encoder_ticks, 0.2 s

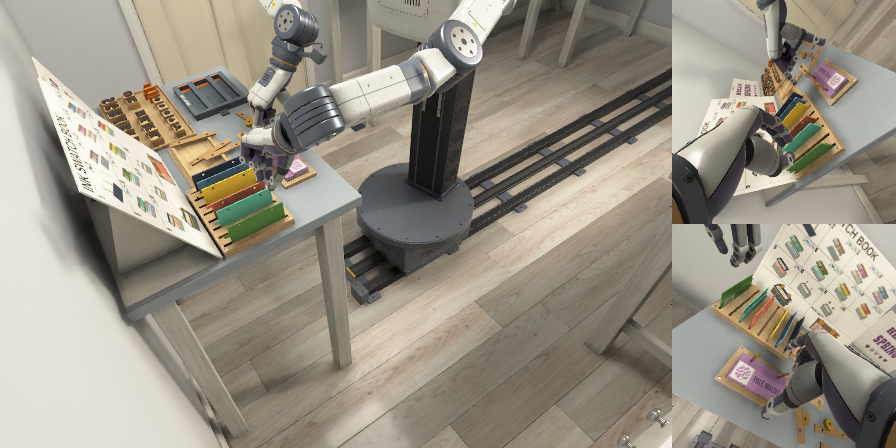R joints 105 14 -114 96 65 -69 103, 584 12 895, -1 7 -100, 99 -17 -2, 69, tips 15 -11 124, 15 104 124, 6 43 74, -10 40 66, -22 39 59. L joints 81 17 -49 27 96 -88 -102, 731 169 938, 28 -17 -95, 24 96 -10, 13, tips 15 -33 124, 23 -61 125, 7 -61 125, -10 -40 66, -21 -39 60. Torso joints 622. Base. Camera 1072 717 1467, -46 -51 -72, -69 72 -6
3242,2203,755,3143,2784,1268,3216,69,15,-11,124,15,104,124,6,43,74,-10,40,66,-22,39,59,2966,2238,1496,2359,3144,1042,887,13,15,-33,124,23,-61,125,7,-61,125,-10,-40,66,-21,-39,60,622,0,0,2048

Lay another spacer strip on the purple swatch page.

3259,2282,738,3246,2751,1255,3245,47,15,4,124,15,87,121,6,43,74,-10,40,66,-21,39,59,2964,2240,1496,2367,3144,1044,891,14,15,-32,124,23,-61,125,7,-62,125,-10,-40,66,-21,-39,60,622,0,0,2048
